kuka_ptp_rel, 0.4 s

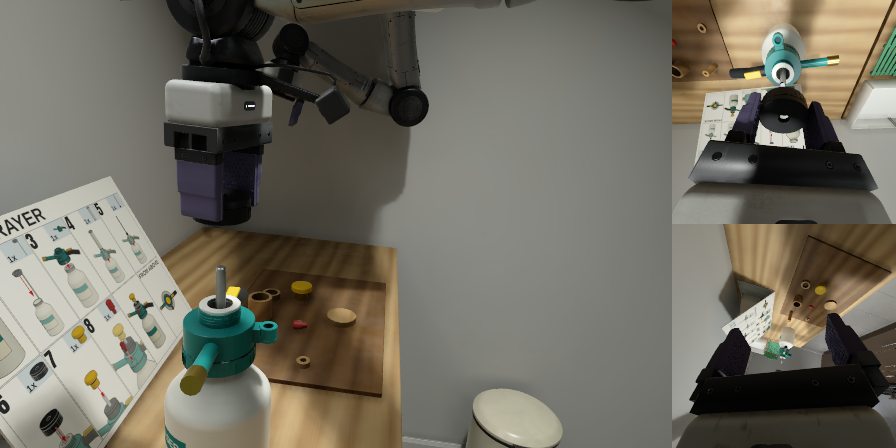R joints -22 14 -1 140 34 -101 -90, 262 -196 376, 16 39 -91, -92 -27 -28, 94. L joints -44 53 20 120 52 -80 -7, 227 491 340, 0 0 -100, 35 94 0, 53. Torso joints 707. Base. Camera 134 919 450, -3 -96 -29, -100 1 8

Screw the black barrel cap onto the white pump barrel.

R: PTP_REL {A1 -0.03, A2 0.03, A3 0.05, A4 0.03, A5 0.04, A6 -0.02, A7 -0.01}
L: PTP_REL {A1 0.49, A2 -0.57, A3 -1.01, A4 -0.61, A5 -0.97, A6 0.79, A7 0.25}
L: GRIP(40.5)
